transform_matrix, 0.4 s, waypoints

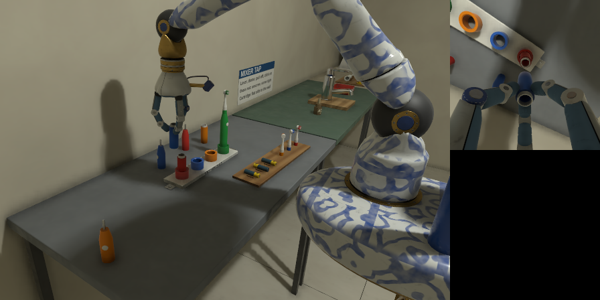R 575 92 961, 1 1 -100, 0 100 1, 19, tips 0 -17 146, 15 9 146, -15 8 146. Base. Camera 41 739 1274, 46 -79 -41, -86 -51 4
matrix: -1.000 0.000 0.008 0.575 0.000 1.000 0.006 0.092 -0.008 0.006 -1.000 0.961; gripper: 0.019; thumb: 0.000 -0.017 0.146; index: 0.015 0.009 0.146; middle: -0.015 0.008 0.146
base: 0.000 0.000 0.000

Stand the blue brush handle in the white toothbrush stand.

matrix: -1.000 0.000 0.000 0.559 0.000 1.000 0.000 0.020 0.000 0.000 -1.000 0.931; gripper: 0.004; thumb: 0.000 -0.002 0.138; index: -0.004 -0.003 0.135; middle: 0.004 -0.001 0.135
